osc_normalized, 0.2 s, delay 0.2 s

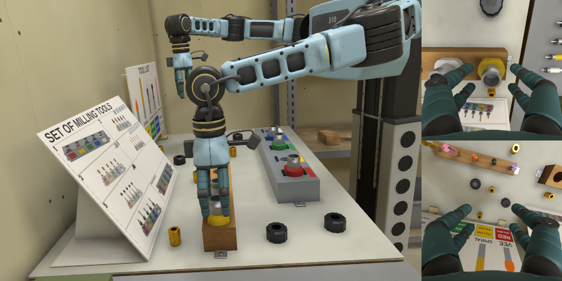R 562 -161 236, 0 0 -100, 0 100 0, 61, tips 19 -39 131, 19 38 132, -19 38 132, -19 -38 132. L 588 379 95, 0 0 -100, 24 97 0, 56, tips 18 36 131, 19 -36 131, -19 -36 131, -19 36 131. Base. Camera 681 896 376, -17 -94 -29, -98 20 -9

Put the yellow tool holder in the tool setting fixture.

[0.000, 0.000, 0.000, 0.000, 0.000, 0.000, -0.09, 0.000, 0.000, 0.000, 0.000, 0.000, 0.000, 0.000, 0.000, 0.000, 0.000, 0.000, 0.000, -0.003, 0.005, -0.059, 0.000, 0.000, 0.000, 0.26, 0.000, -0.019, 0.000, 0.000, 0.018, 0.000, 0.000, 0.018, 0.000, 0.000, -0.018, 0.000, 0.000, 0.000, 0.000]
